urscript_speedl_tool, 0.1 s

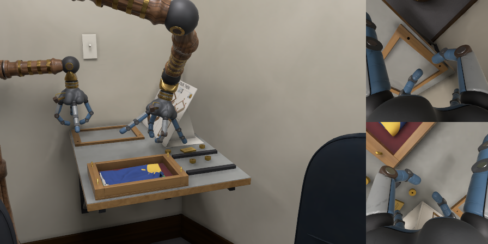R -117 515 1462, -26 96 -11, -40 0 92, 48, tips 0 -34 163, 144 0 159, 0 34 162, -144 0 160. L -509 515 1669, 0 100 0, -94 0 -35, 40, tips 0 30 163, 144 0 159, 0 -30 163, -146 0 158. Base. Camera 587, 0 29 96, 100 -1 0

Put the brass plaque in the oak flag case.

speedl(in_tool([-0.157, -0.014, -0.026, 0.00, 0.00, 0.00]), a=5) # right
rq_move(192) # right
set_thumb([0.000, 0.000, 0.000]) # right
set_index([0.000, 0.000, 0.000]) # right
set_middle([0.000, 0.000, 0.000]) # right
set_ring([0.000, 0.000, 0.000]) # right
speedl(in_tool([0.000, 0.000, 0.000, 0.00, 0.00, 0.00]), a=5) # left
rq_move(203) # left
set_thumb([0.000, 0.000, 0.000]) # left
set_index([0.000, 0.000, 0.000]) # left
set_middle([0.000, 0.000, 0.000]) # left
set_ring([0.000, 0.000, 0.000]) # left
set_base([0.000, 0.000, 0.00])
